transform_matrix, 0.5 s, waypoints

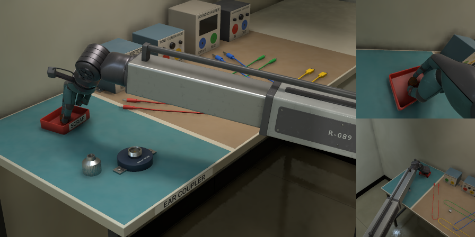R 948 -67 25, 28 18 -95, 54 -84 0, 8, tips 15 27 122, 16 68 123, 7 32 70, -8 28 65, -17 31 57. Base. Camera 214 1041 695, 31 -83 -47, -94 -35 0
matrix: 0.795 0.541 0.275 0.948 0.512 -0.841 0.176 -0.067 0.326 0.001 -0.945 0.025; gripper: 0.008; thumb: 0.015 0.027 0.122; index: 0.016 0.068 0.123; middle: 0.007 0.032 0.070; ring: -0.008 0.028 0.065; little: -0.017 0.031 0.057
base: 0.000 0.000 0.000

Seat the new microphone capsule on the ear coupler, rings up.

matrix: 0.806 0.521 0.281 0.916 0.492 -0.854 0.171 -0.094 0.329 0.000 -0.944 0.068; gripper: 0.018; thumb: 0.015 0.021 0.122; index: 0.015 0.074 0.123; middle: 0.007 0.035 0.083; ring: -0.008 0.030 0.074; little: -0.018 0.032 0.065
